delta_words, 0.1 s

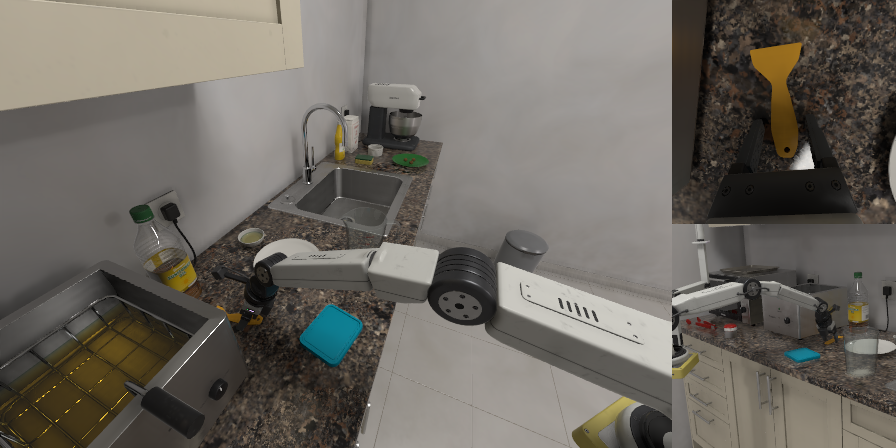R -217 539 381, -48 88 5, 10 0 99, 47. Camera 554, 0 58 82, 100 0 0

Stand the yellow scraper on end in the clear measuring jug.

R right 0 close 5
